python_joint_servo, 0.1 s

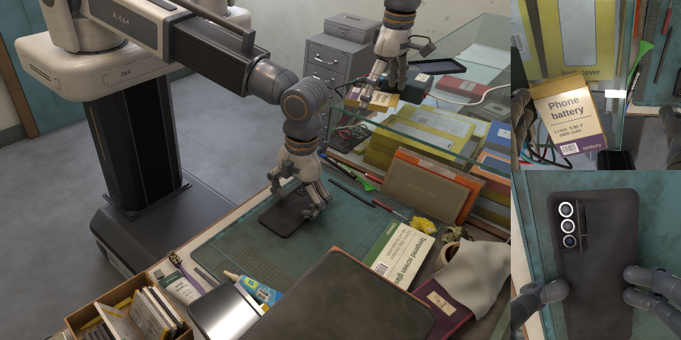R joints -8 79 153 0 -79 8, 611 -87 15, 1 0 -100, 100 2 1, 50, tips 0 -34 131, 12 33 132, -12 33 132. L joints 2 96 152 0 -96 88, 619 187 178, 0 0 -100, 0 -100 0, 126, tips 0 75 145, 12 -74 147, -12 -74 147. Torso joints 595. Camera 952 -579 572, -54 58 -62, 73 69 1
right.servo_j([-0.148, 1.385, 0.153, -0.005, -1.372, 0.132])
right.gripper.move(0.050)
right.move_thumb(0.000, -0.034, 0.131)
right.move_index(0.012, 0.033, 0.132)
right.move_middle(-0.012, 0.033, 0.132)
left.servo_j([0.030, 1.672, 0.152, 0.000, -1.673, 1.540])
left.gripper.move(0.126)
left.move_thumb(0.000, 0.075, 0.145)
left.move_index(0.012, -0.074, 0.147)
left.move_middle(-0.012, -0.074, 0.147)
torso.move(0.595)

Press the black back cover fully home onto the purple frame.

right.servo_j([-0.150, 1.400, 0.152, -0.005, -1.390, 0.133])
right.move_thumb(0.000, -0.034, 0.133)
right.move_index(0.012, 0.033, 0.134)
right.move_middle(-0.012, 0.032, 0.134)
left.servo_j([0.030, 1.673, 0.152, 0.000, -1.674, 1.540])
